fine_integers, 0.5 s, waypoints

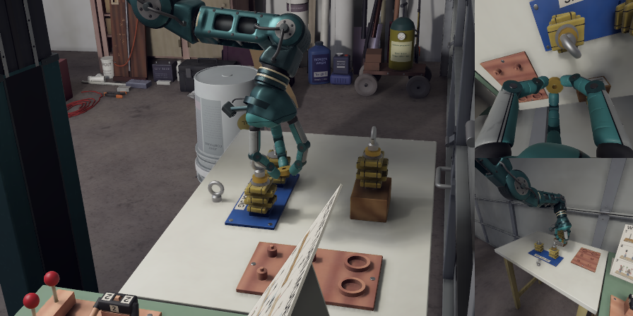R 587 -5 127, 20 -1 -98, 51 85 10, 23, tips 0 -18 152, 18 10 152, -17 10 152. Base. Camera 1071 -977 647, -47 78 -42, 87 49 -5
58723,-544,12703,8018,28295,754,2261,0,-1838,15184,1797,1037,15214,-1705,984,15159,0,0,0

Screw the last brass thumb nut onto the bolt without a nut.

57404,5021,14218,-5057,29231,-197,808,0,-527,14548,17,28,14239,-5,184,14259,3,1,-2
